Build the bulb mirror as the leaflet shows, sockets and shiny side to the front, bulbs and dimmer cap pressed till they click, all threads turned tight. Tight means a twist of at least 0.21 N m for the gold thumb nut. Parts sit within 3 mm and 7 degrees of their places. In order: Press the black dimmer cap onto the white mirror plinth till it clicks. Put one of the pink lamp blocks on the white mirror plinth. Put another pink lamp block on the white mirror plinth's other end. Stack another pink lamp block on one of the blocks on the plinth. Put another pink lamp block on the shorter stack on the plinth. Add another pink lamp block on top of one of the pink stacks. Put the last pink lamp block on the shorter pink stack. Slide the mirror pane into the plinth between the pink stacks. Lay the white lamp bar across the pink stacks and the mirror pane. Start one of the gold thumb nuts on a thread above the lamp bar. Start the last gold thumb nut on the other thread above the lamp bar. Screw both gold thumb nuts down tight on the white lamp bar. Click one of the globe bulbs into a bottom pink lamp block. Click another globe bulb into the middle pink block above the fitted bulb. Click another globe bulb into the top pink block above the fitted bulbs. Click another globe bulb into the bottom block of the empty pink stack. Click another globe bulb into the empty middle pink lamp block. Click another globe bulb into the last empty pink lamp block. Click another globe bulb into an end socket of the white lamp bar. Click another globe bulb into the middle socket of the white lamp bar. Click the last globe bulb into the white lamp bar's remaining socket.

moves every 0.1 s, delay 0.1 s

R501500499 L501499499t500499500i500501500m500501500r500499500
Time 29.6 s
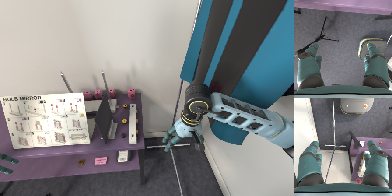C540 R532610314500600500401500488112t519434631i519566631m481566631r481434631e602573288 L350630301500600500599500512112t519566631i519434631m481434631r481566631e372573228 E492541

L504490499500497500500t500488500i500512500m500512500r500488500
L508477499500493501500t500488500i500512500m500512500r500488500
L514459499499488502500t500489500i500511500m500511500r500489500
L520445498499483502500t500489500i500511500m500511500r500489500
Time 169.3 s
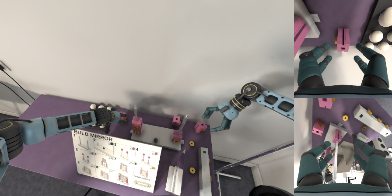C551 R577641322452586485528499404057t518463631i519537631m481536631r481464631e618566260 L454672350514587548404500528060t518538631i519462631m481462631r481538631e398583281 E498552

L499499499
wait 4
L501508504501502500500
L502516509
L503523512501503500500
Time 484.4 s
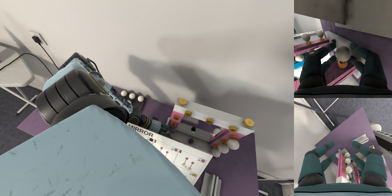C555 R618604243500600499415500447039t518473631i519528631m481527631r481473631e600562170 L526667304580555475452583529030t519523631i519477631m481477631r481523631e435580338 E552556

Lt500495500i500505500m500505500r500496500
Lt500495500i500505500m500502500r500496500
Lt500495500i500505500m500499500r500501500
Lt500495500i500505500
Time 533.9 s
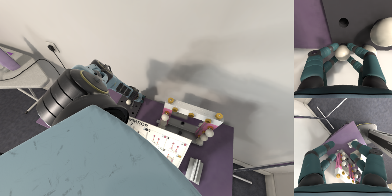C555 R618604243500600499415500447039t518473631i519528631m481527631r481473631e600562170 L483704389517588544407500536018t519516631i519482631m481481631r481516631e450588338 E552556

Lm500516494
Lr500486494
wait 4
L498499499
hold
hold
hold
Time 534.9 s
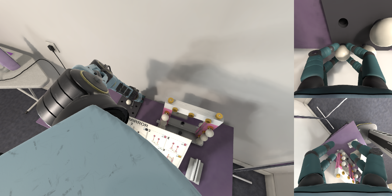C555 R618604243500600499415500447039t518473631i519528631m481527631r481473631e600562170 L483704389517588544407500537013t519513630i519484630m481484631r481514630e449588338 E552556

L500485499
L500470499500501500500
L501455497500506503500
L502452494499512506500
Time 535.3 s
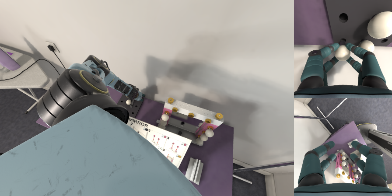C555 R618604243500600499415499447039t518473631i519528631m481527631r481473631e600562170 L483698389517588544407499537013t519513630i519484630m481484631r481514630e447584339 E552556

L505459490498520510500
L507469488497526513500
L509477486496530515500
L509479487496532515500
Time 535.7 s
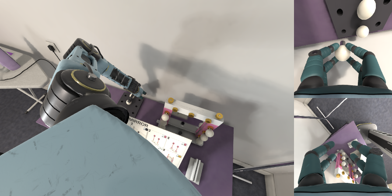C555 R618604243500600499415500447039t518473631i519528631m481527631r481473631e600562170 L485685386516591538419490558013t519513630i519484630m481484631r481514630e441571344 E552556

L510480486496533515500
L509480486496533514500
L510480485496533513500
L509479485495534512500
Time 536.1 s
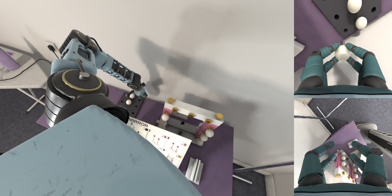C555 R618604243500600499415500447039t518473631i519528631m481527631r481473631e600562170 L488678381513595529450481584013t519513630i519484630m481484631r481514630e440565346 E552556

L510476482495534512500
L511472479496534513500
L512466472496533514500
L512459465497532516500
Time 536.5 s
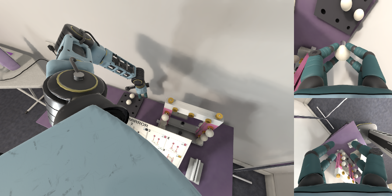C555 R618604243500600499415499447039t518473631i519528631m481527631r481473631e600562170 L492670374508598520490481598013t519513630i519484630m481484631r481514630e439560346 E552556

L512452457497530517500
L512447452498528519500
L512445449497526520500
L513445448497524520500e516494508
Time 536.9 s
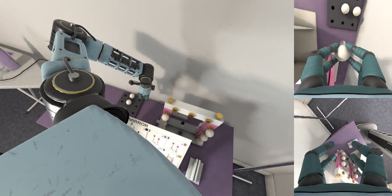C555 R618604243500600499415499447039t518473631i519528631m481527631r481473631e600562170 L495656362496599516524485596013t519513630i519484630m481484631r481514630e436556345 E552556

L517447447497524519500e527494512
L523451446497526517500
L531458445497528514500
L539466444497530511500
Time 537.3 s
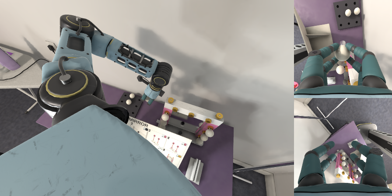C555 R618604243500600499415500447039t518473631i519528631m481527631r481473631e600562170 L502635342478596518557498582013t519513630i519484630m481484631r481514630e443554348 E552556

L548476445498531507500
L554485447499532504500e582500503
L558492449501533501500
L560497451502533499500
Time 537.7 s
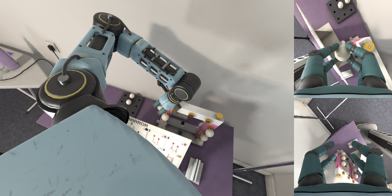C555 R618604243500600499415500447039t518473631i519528631m481527631r481473631e600562170 L518627323477594525583505555013t519513630i519484630m481484631r481514630e466554352 E552556

L562500452503533498500
L562502455505533498500
L559505460510533497500
L555508467514532496500
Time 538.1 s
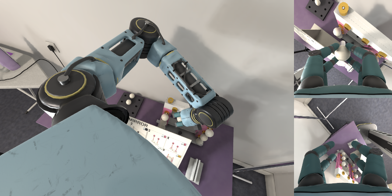C555 R617604243500600499415500447039t518473631i519528631m481527631r481473631e600562170 L539627308490593536598504518013t519513630i519484630m481484631r481514630e493555345 E552556

L548512476519530494500
L542514484522527493500
L537517490525524492500
L533518495527522492500
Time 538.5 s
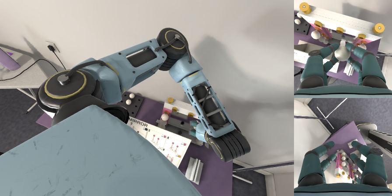C555 R617604243500600500415500447039t518473631i519528631m481527631r481473631e600562170 L555631301510582557599499484013t519513630i519484630m481484631r481514630e512557332 E552556

L528522497528518492500
L523525499527514492500
L515527500522509493500
L508525500517505493500
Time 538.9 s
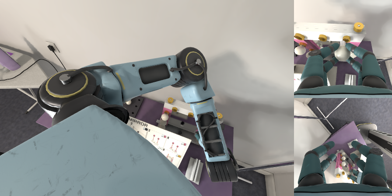C555 R617604243500600500415500447039t518473631i519528631m481527631r481473631e600562170 L565638300529558576593501464013t519513630i519484630m481484631r481514630e523561317 E552556

L503517500510502495500t499492497i501515494m501515493r501486494
Li501515494m501515493r501486494
L499502500i501515494m501515494r501486494
Li501514494m501515494r501487494
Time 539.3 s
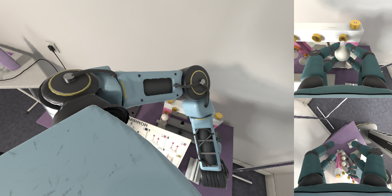C555 R617604244500600500415500447039t518473631i519528631m481527631r481473631e600562170 L567643301533547582592501462013t519513630i519484630m481484630r481514630e525568309 E552556

Li501514494m501515494r501487494
Li501514494m501515494r501486494
Li501514494m501515494r501486494
Li501514494m501515494r501486494
L498499501i501514494m501515494r501486494
Li501514494m501515494r501486494
Li501514494m501515494r501486494
L498500500i501514494m501515494r501486494
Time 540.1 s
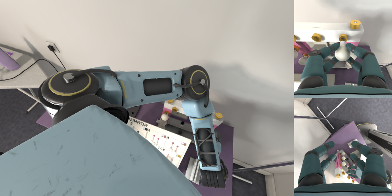C555 R617604244500600500415500447039t518473631i519528631m481527631r481473631e600562170 L567643301534547581592500462013t519513630i519484630m481484630r481514630e525568309 E552556

Li501514495m501515494r501486495
Li501514495m501515494r501486495
Li501514494m501515494r501486494
Li501514494m501515494r501486494
Li501514494m501515494r501486494
Li501514494m501515494r501486494
Li501514494m501515494r501486494
L500500503500501500500i501514494m501515494r501486494
L503502508501501499500i501514494m501515494r501486494
L504503511501502499500i501514494m501515494r501486494
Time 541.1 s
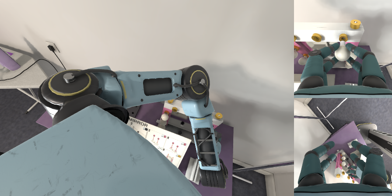C555 R617604244500600500415500447039t518473631i519528631m481527631r481473631e600562170 L567644301534547581592500461013t519513630i519484630m481484630r481514630e525568309 E552556

L504503512i501514494m501515494r501486494
L503501510i501514494m501515494r501486494
Li501514494m501515494r501486494
Li501514494m501515494r501486494
